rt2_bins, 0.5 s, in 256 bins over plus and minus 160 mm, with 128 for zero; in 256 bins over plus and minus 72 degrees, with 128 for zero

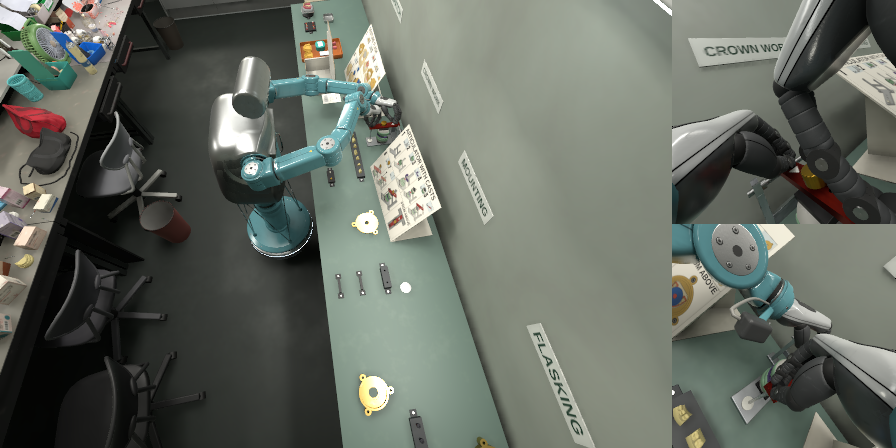R 626 93 134, 1 2 -100, 95 32 2, 4, tips 14 36 124, 23 51 125, 7 58 125. L 746 89 131, 33 -60 -73, -76 29 -58, 0, tips 16 -45 123, 21 -54 126, 5 -52 125. Base. Camera 337 -940 1168, 3 44 -90, 99 -14 -3

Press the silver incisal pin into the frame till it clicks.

0 128 128 127 128 128 128 235 124 106 138 131 139 132 129 142 134 128 128 128 128 128 128 255 128 128 128 128 128 128 128 128 128 128 128 128
